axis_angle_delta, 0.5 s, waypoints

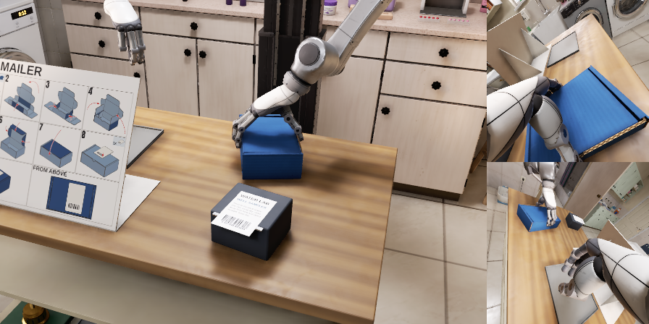R 544 -292 988, 0 0 -100, 71 70 0, 22, tips 15 31 134, 26 69 135, 6 70 136, -11 43 72. L 627 100 850, -1 6 -100, -35 94 6, 104, tips 7 25 126, 24 -125 126, 7 -125 127, -11 -124 125. Base. Camera 1654 341 1410, -82 -24 -51, -29 96 1

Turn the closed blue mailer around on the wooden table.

right position: 0.1 0.0 0.0; thumb: 0.0 0.1 0.0; middle: 0.0 0.0 0.0; ring: 0.0 0.0 -0.1
left position: 1.9 2.4 -0.2; rotation: 0.03 0.02 -1.00 29.9; thumb: -0.8 -1.4 0.4; index: 0.1 0.8 0.3; middle: 0.0 0.2 0.0; ring: 0.1 0.6 0.2
base: 0.0 0.0 0.0
